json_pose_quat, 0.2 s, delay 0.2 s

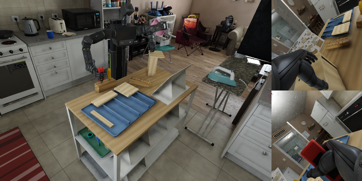R 619 -501 976, 70 72 1, 72 -70 1, 29, tips 11 3 105, 18 47 101, 5 42 101, -13 43 98, -28 74 91. L 489 79 1065, 1 0 -100, -96 27 -1, 70, tips 13 2 104, 18 -80 105, 4 -81 105, -11 -81 102, -24 -82 89. Base. Camera 1744 -946 1646, -67 47 -57, 53 84 7
{"right": {"position": [0.619, -0.501, 0.976], "rotation": [0.274, -0.647, -0.276, -0.656], "gripper": 0.029, "thumb": [0.011, 0.003, 0.105], "index": [0.018, 0.047, 0.101], "middle": [0.005, 0.042, 0.101], "ring": [-0.013, 0.043, 0.098], "little": [-0.028, 0.074, 0.091]}, "left": {"position": [0.489, 0.079, 1.065], "rotation": [0.002, -0.604, 0.797, -0.002], "gripper": 0.070, "thumb": [0.013, 0.002, 0.104], "index": [0.018, -0.080, 0.105], "middle": [0.004, -0.081, 0.105], "ring": [-0.011, -0.081, 0.102], "little": [-0.024, -0.082, 0.089]}, "base": [0.000, 0.000, 0.000]}

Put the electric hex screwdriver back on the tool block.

{"right": {"position": [0.618, -0.502, 0.976], "rotation": [0.274, -0.650, -0.274, -0.653], "gripper": 0.032, "thumb": [0.011, 0.001, 0.106], "index": [0.018, 0.050, 0.102], "middle": [0.005, 0.044, 0.101], "ring": [-0.014, 0.046, 0.098], "little": [-0.027, 0.075, 0.091]}, "left": {"rotation": [0.001, -0.604, 0.797, -0.003], "thumb": [0.013, 0.003, 0.104], "ring": [-0.011, -0.082, 0.102], "little": [-0.024, -0.081, 0.089]}}
